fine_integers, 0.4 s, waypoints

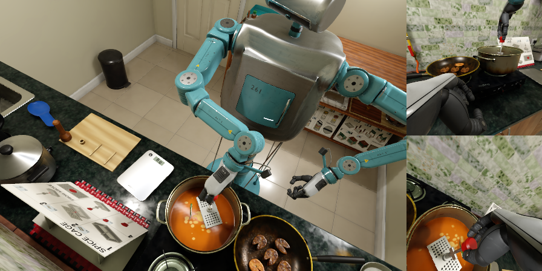R 546 10 1157, 1 -1 -100, 92 -39 1, 25, tips 13 24 125, 24 64 126, 4 66 126. L 306 237 1034, 1 -64 -77, -100 -1 0, 12, tips 18 -28 107, 17 -66 108, 6 -44 74. Base. Camera 830 63 1841, -55 -23 -80, -49 87 9
54627,954,115676,26102,17335,21,2530,1279,2439,12452,2419,6355,12558,383,6583,12582,30633,23699,103449,18343,-18113,6601,1208,1764,-2784,10688,1731,-6618,10782,622,-4364,7413,0,0,0

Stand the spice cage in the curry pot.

54627,954,117676,26089,17347,-24,4595,1426,1620,12401,2379,7692,12511,539,7662,12534,30606,23687,103554,18256,-18138,6634,1227,1742,-2797,10638,1670,-6697,10885,617,-4370,7452,-1,-13,1
